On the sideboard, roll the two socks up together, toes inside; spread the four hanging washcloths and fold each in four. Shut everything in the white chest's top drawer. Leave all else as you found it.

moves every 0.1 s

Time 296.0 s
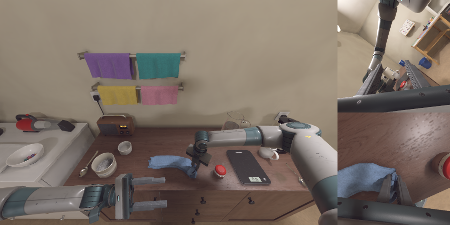C535 R538668341500600500578501438015e615574318 L495609292599484501511563423064e349597276 E500535

L505455519444506474500e515520510
L499455523442508470500e516522508
L493458529441509466500e518523507
L487465537441509464500e518523506
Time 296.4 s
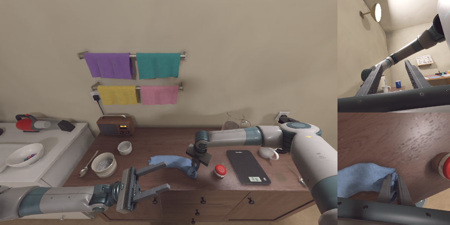C535 R538668341499600500578501438015e615574318 L496593300589456514511491401064e355604279 E500535

L484473545445508464500e519523507
L483481550450507465500e519522507
L482489553454505466500e520521508
L482497554456504467500e520519508
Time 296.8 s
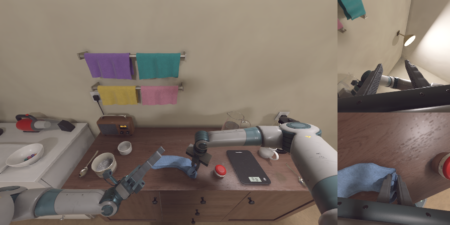C535 R538668341499600500578501438015e615574318 L490585318568440542484432429064e361611282 E500535

L481506552458503467500e520519508
L482513549460502467500e521518507
L482521546462501468500e521518506
L484528542464500468500e521517506
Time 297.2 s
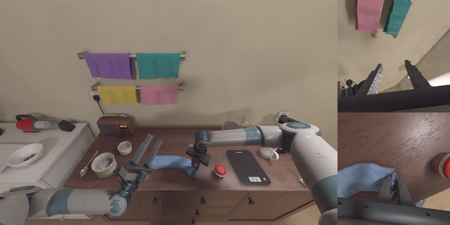C535 R538668341499600500578501438015e615574318 L483589337546446570450419470064e368617284 E500535

L485534537466498470500e520516506
L487538531468497471500e520515505
L488541526469496473500e519514504
L490542521471495474500e518514504
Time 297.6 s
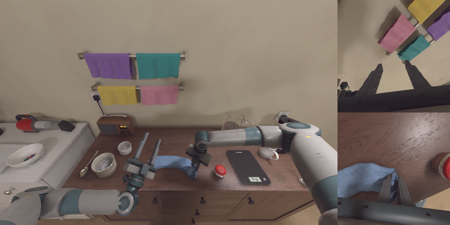C535 R538668341499600500578501438015e615574318 L478603349528466590423437500064e375622286 E500535

L491543516473495476500e517512504
L493543511475494478500e517511504
L495542506477493480500e516510504
L496539503478493482500e516509503
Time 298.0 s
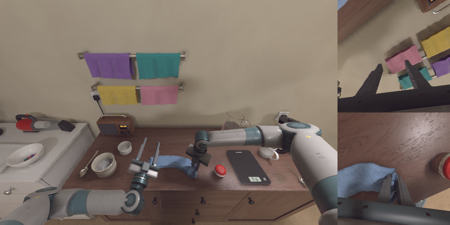C535 R538668341499600500578501438015e615574318 L475619354515491598408463511064e381626287 E500535

L497537500480493483500e514508503
L498534497482493485500e513507503
L499532495484493487500e512507503
L499528494486494489500e511506502
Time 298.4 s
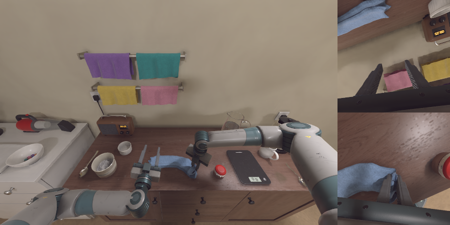C535 R538668341499600500578501438015e615574318 L474632354507512599402485509064e385629287 E500535

L499525494487494491500e509505502
L500521494489495492500e508504502
L500518494491496493500e507503502
L500514494493497495500e505503501
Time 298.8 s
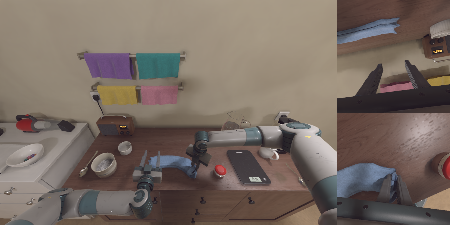C535 R538668341499600500578501438015e615574318 L474640352503525597400496504064e388631288 E500535

L500511495494497497500e504502501
L500506496496498498500e504501501
L500503498
L500501498499499499500
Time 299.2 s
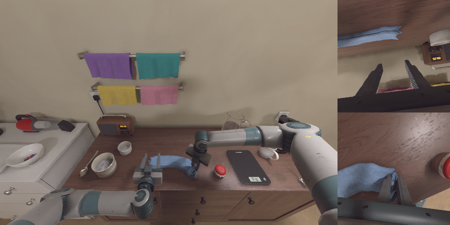C535 R538668341499600500578501438015e615574318 L474643351501530595400499501064e389632288 E500535

L500500499
hold
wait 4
L499499500
hold
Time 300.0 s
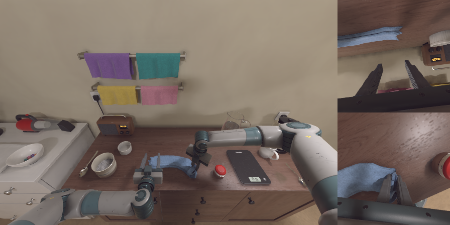C535 R538668341499600500578501438015e615574318 L474643351501531595400500501064e390632287 E500535

hold
hold
L501505500500500500495
L502511502
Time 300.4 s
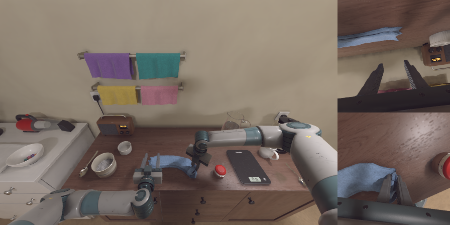C535 R538668341499600500578501438015e615574318 L474644351501531595400500501059e389632287 E500535

L503518504500501500495
L503522505e500502498
L503526505e501502498
L503527505e503503497
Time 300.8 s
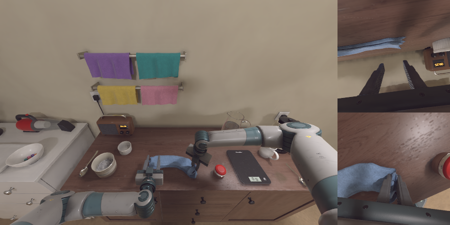C535 R538668341499600500578501438015e615574318 L475653353501531595400500501054e390633286 E500535

L504527505500500500500e504504496
L504526505e505505497
L503521505500500500497
L501516504
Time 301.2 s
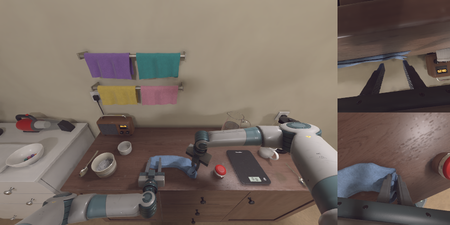C535 R538668341499600501578501438015e615574318 L476662355501531595400500501051e391635285 E500535

hold
L501503500
hold
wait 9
L500498499
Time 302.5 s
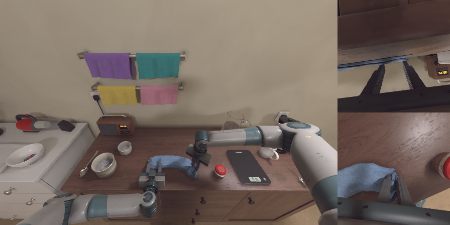C535 R538668341499600500578501438015e615574318 L477663356501531595400500501051e392635284 E500535

hold
L500499499
hold
hold
L500499499
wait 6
L500500500
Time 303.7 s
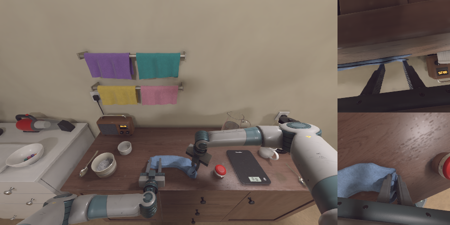C535 R538668341499600500578501438015e615574318 L477663356501531595400500501051e392635284 E500535

L500501500
hold
L500501499
hold
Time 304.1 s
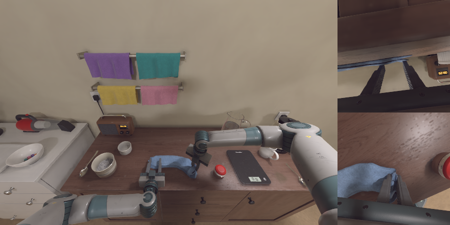C535 R538668341499600500578501438015e615574318 L477664356501531595400500501051e392636284 E500535

L500501499
hold
L500501499
hold
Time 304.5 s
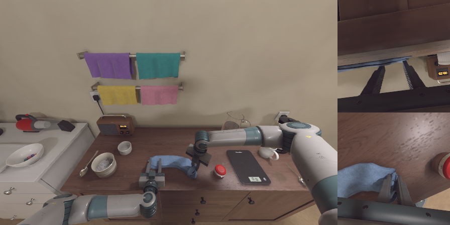C535 R538668341499600500578501438015e615574318 L476664356501531595400500501051e392636284 E500535

L500501499
hold
hold
L500501499
hold
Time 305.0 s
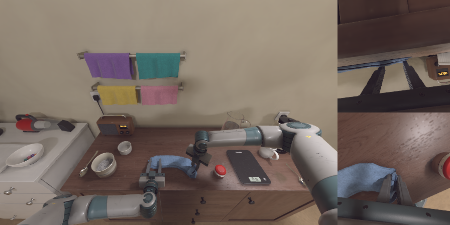C535 R538668341499600500578501438015e615574318 L476665356501531595400500501051e392636283 E500535

hold
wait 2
L500500500
L500501500
hold
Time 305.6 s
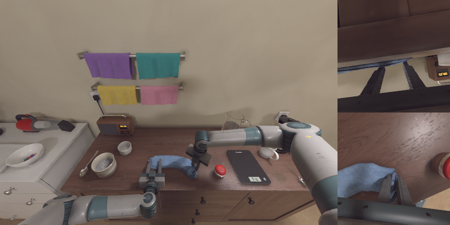C535 R538668341499600500578501438015e615574318 L476665356501531595400500501051e392636283 E500535

L500501499
hold
L500501499
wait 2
L500502499
hold
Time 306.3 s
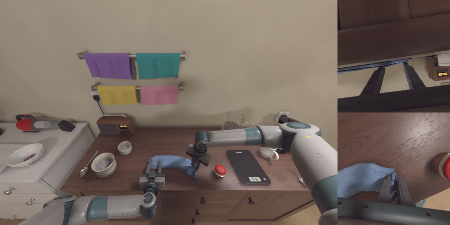C535 R538668342499600501578501438015e615574318 L476666356501530595400500501051e392636283 E500535

hold
L500501499
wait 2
L500501499499500501497
L500502499
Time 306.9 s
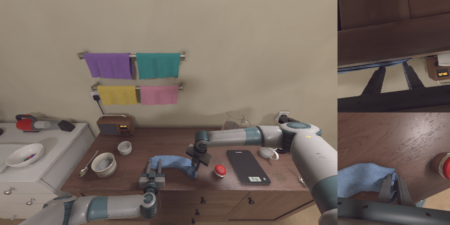C535 R538668342499600501578501438015e615574318 L477665356501530595400500501048e392636283 E500535

L500502499500500500497
hold
L499501499499500500497
hold
